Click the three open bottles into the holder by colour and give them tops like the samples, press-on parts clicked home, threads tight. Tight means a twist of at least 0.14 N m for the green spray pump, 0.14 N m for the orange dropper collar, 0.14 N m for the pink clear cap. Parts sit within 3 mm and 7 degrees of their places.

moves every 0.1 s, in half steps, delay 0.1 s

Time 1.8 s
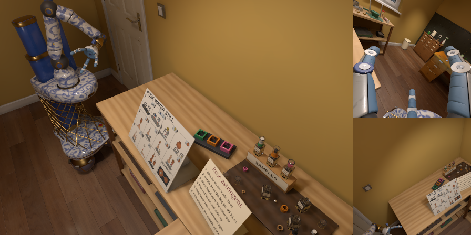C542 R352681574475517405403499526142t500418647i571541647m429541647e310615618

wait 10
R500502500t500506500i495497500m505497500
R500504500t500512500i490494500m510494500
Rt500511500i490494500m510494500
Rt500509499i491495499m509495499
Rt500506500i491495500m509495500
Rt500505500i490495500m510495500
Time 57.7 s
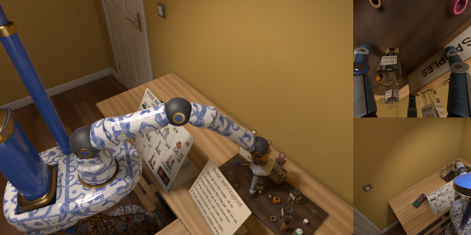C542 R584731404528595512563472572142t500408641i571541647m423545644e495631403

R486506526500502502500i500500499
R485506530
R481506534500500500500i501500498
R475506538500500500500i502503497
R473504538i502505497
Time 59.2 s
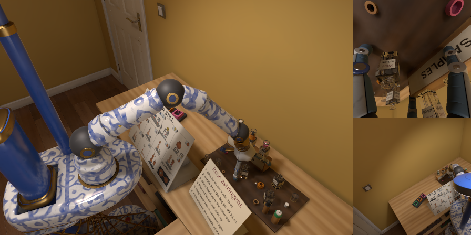C542 R570732424529595511567472569142t500407641i570540648m419548641e488620416

hold
hold
R494502510
hold
hold
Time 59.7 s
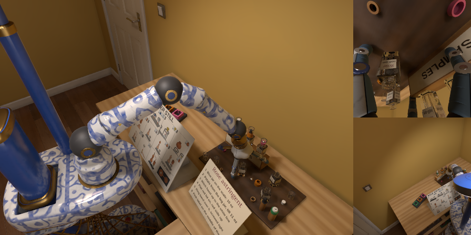C542 R569732425529595510567472569142t500407641i569542646m419549641e488620417

R498502506i501499501m515495507e500504508
R502502502i501500500m505498503e500504504
R502502500m499500500e502504500
R502502498e502504498
R502502498m501500500e502504500
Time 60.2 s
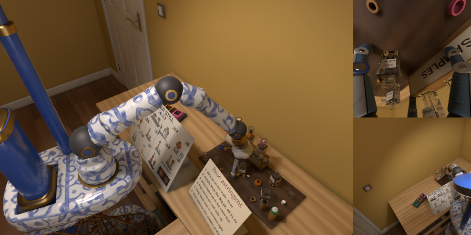C542 R569732425529595510567472569142t500407641i570541646m417549641e488621418

R500500500e500502500
R496500506e496498504
R490500512i499502500e494494508
R486498516e492492512
R484498518m504500503
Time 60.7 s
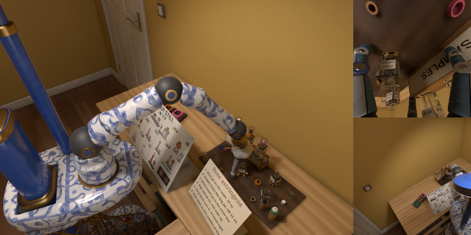C542 R568732426528595510567473569142t500407641i570541646m415549639e487620419

R482500524500500500500m507499505
R479500532m511498507
R475500536m516497509
R473504538i501503499m519496511
R475506534m518494511
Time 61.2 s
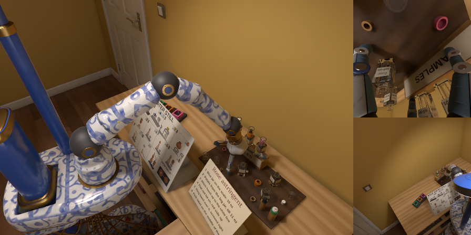C542 R564731432530595510567472568142t500407641i569541646m412553636e484617423

R475506534502500504500m518492511
R473506534m518491511
R473506534i502504498m518489511
R475508534m519488511
R477508532500500506500m519488512
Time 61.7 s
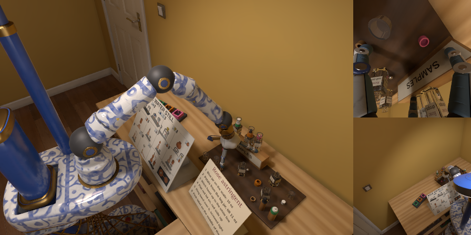C542 R558730440531595510567471568142t500408641i570542646m416553638e480614428

R482508522m520488512
Ri502504499m521488512
Rm522487512
hold
R496510504i501502500m523486512
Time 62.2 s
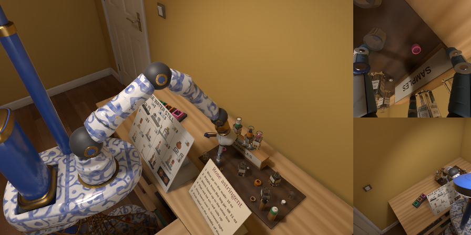C542 R555730443532594509567471568142t500408641i571543645m416551639e478613430

hold
Ri501501499m523486512
Rm524486512
Ri500501499m524485512
hold
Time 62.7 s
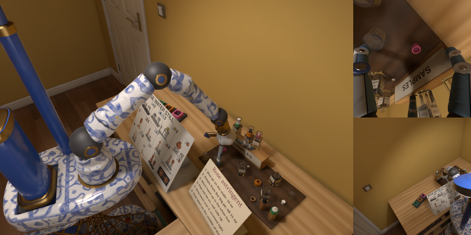C542 R556730443532594509567470568142t500408641i571542645m417550640e478613430

Rm525485512
Rm525485512
Rm525484512
Rm526484512
hold
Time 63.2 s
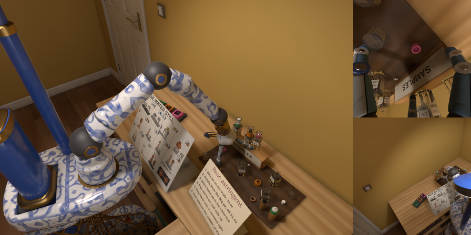C542 R556730443532594509567470568142t500408641i571542645m418550640e478613430

Rm526484512
hold
Rm526484512
Ri499502500
hold
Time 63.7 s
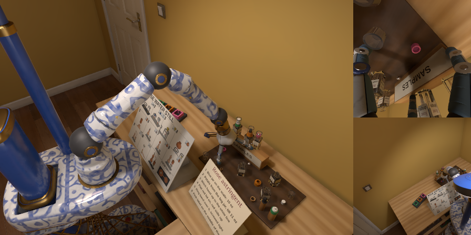C542 R556730443532594509567470568142t500408641i571542645m418549641e478613430

Rm527483512
Rm527483513
hold
hold
hold
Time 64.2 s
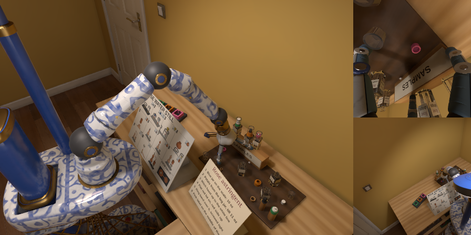C542 R556730443532594509567470568142t500408641i570542645m419549641e478613430

Rm527483512
hold
Rm528483512
hold
Ri499502501m527483512
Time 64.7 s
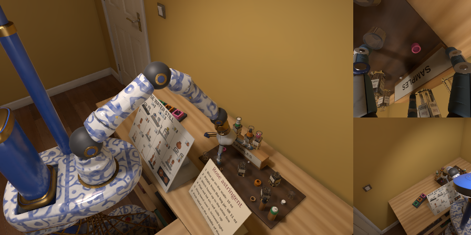C542 R556730443533594509567470568142t500408641i571542645m419549641e478613430

hold
hold
hold
Ri498502500
Ri498502499m527482512
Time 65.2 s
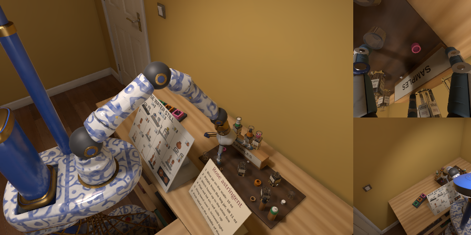C542 R556730443533594509567470568142t500408641i571542646m419549641e478613430

hold
hold
hold
Ri499502500
hold
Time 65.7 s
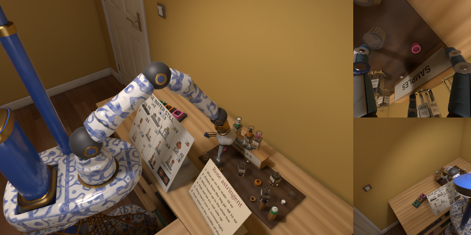C542 R556730444533594509567470568142t500408641i570542645m419549641e478613430

hold
hold
hold
hold
Ri500502500
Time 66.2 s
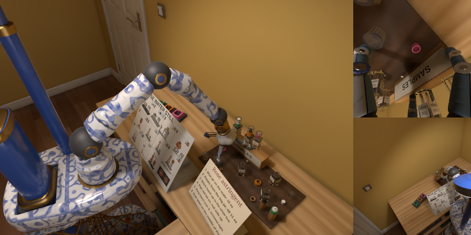C542 R556730443533594509567470568142t500408641i570542646m419549641e478613430

hold
Rm527483512
hold
hold
hold
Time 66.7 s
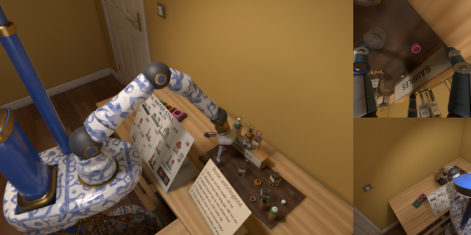C542 R556730443533594509567470568142t500408641i570542646m419549641e478613430

hold
hold
hold
hold
Ri500502499
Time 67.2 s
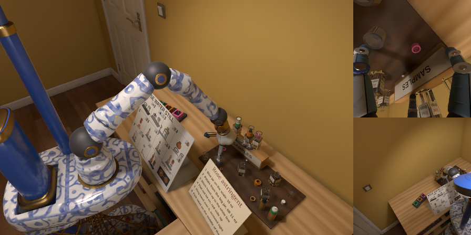C542 R556730443533594509567470568142t500408641i570542646m419549641e478613430

hold
hold
hold
hold
hold
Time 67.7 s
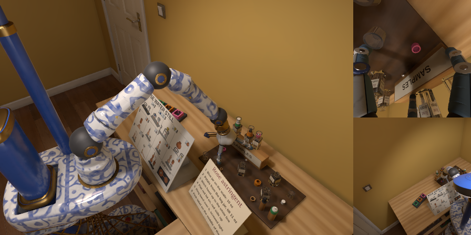C542 R556730443533594509567470568142t500408641i570542645m419549641e478613430

hold
Rm527482512
hold
hold
hold
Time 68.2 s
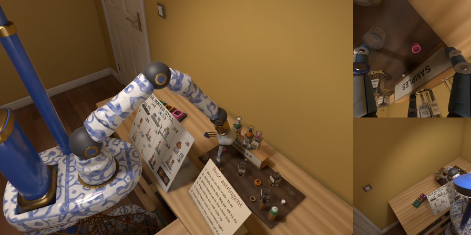C542 R556730443533594509567470568142t500408641i570542645m419549641e478613430

hold
hold
hold
Ri500502500
Rm526482511
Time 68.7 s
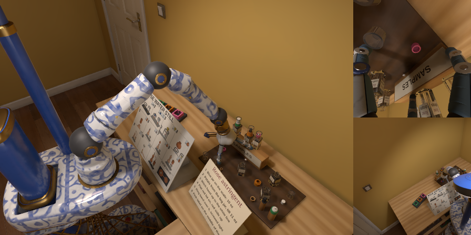C542 R556730443533594509567470568142t500408641i570542645m419549641e478613430

hold
hold
hold
hold
hold
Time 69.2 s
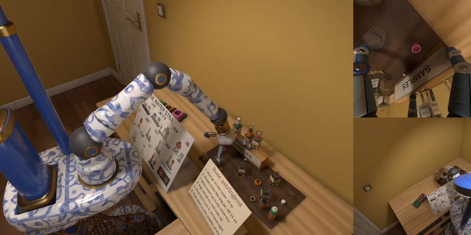C542 R556730443533594509567470568142t500408641i570542646m420548641e478613430

Rm526482512
hold
Ri499502500
Rm526482512
hold
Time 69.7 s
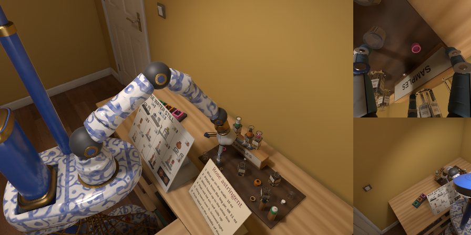C542 R556730444533594509567470568142t500408641i570542646m419548641e478613430

hold
hold
Ri499503500
hold
hold
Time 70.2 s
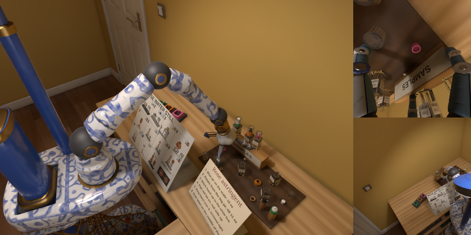C542 R556730444533594509567470568142t500408641i570542646m419548641e478613430

hold
hold
Ri499502499
hold
hold
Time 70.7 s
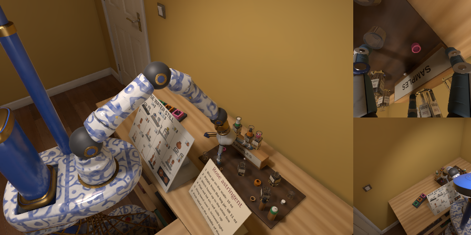C542 R556730444533594509567470568142t500408641i570542646m419548641e478613430

Rm526483512
Ri500502500
hold
hold
hold
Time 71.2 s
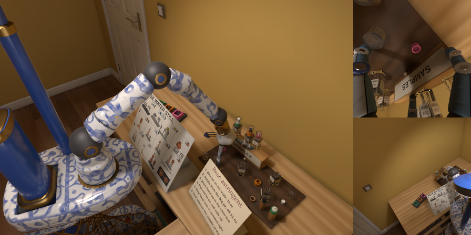C542 R556730444533594509567470568142t500408641i570542645m419549641e478613430

hold
hold
hold
hold
hold
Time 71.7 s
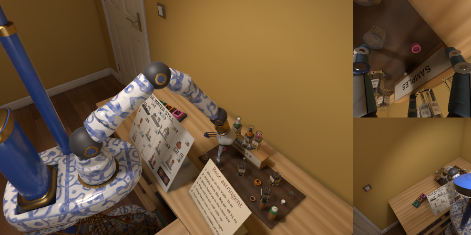C542 R556730444533594509567470568142t500408641i570542646m419549641e478613430

hold
hold
hold
hold
hold
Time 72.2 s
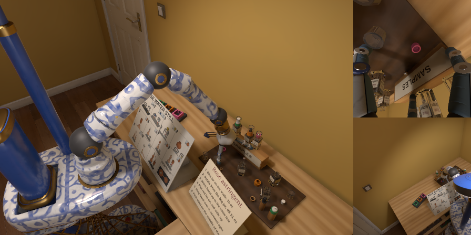C542 R556730444533594509567470568142t500408641i570542646m419549641e478613430

hold
hold
hold
hold
Rm525482513
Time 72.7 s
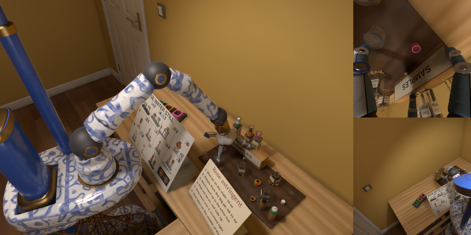C542 R556730444533594509567470568142t500408641i570542646m419549641e478613430

hold
hold
Rm525482512
hold
hold
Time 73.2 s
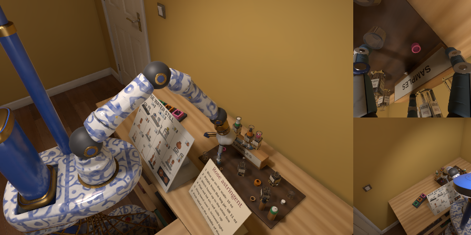C542 R555730444533594509567470568142t500408641i570542646m420548642e478613430

Rm525483511
hold
Rm524483510
hold
hold
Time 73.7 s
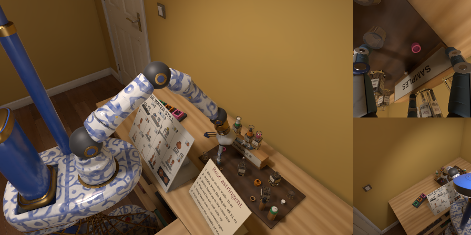C542 R556730444533594509567470568142t500408641i570542646m420548642e478613430

hold
hold
hold
hold
hold
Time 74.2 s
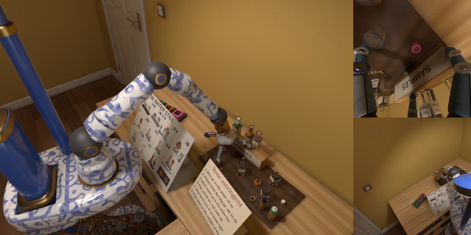C542 R556730444533594509567470568142t500408641i570542646m420548641e478613430

hold
Rm524483511
hold
hold
hold
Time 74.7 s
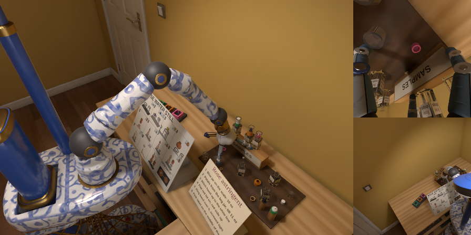C542 R556730444533594509567470568142t500408641i570542646m420548641e478613430

Rm524484512
hold
hold
hold
hold
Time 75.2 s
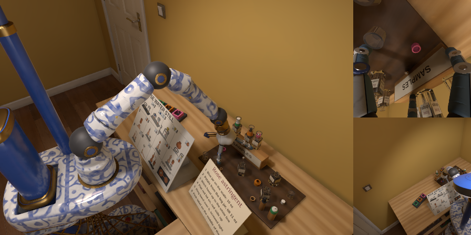C542 R555730444533594509567470568142t500408641i570542646m419549641e478613430

hold
hold
Rm524483511
hold
hold
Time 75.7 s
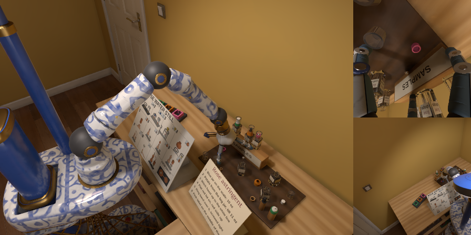C542 R555730444533594509567470568142t500408641i570542646m419549642e478613430

hold
Rm523483511
hold
hold
hold
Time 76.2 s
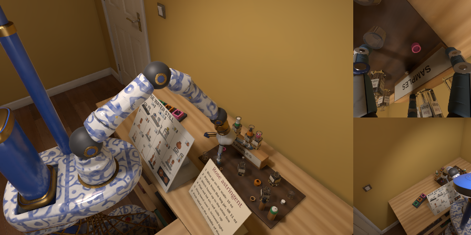C542 R556730444533594509567470568142t500408641i570542646m420548642e478613430

hold
hold
hold
hold
hold
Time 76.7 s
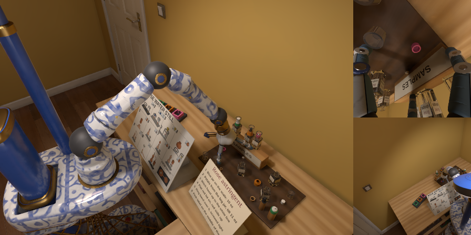C542 R556730444533594509567470568142t500408641i570542646m420548642e478613430

Rm523484511
hold
hold
hold
Rm522484511
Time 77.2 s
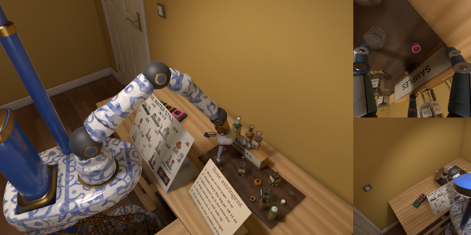C542 R556730444533594509567470568142t500408641i570542646m420548642e478613430

hold
hold
Ri499501499
hold
hold
